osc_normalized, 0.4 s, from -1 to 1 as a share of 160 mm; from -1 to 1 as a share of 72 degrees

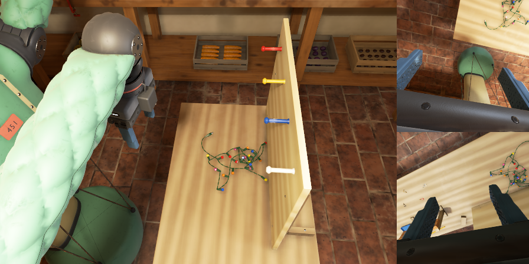R 563 -116 1295, -1 0 -100, 20 98 0, 73. L 657 344 1377, 0 0 -100, 0 -100 0, 110. Camera 745 -472 1777, -10 59 -80, 99 10 -6

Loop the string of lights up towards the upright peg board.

[0.197, 0.310, -0.560, -0.003, 0.005, -0.098, -0.04, -0.007, 0.007, 0.001, 0.000, 0.000, 0.001, -1.00]
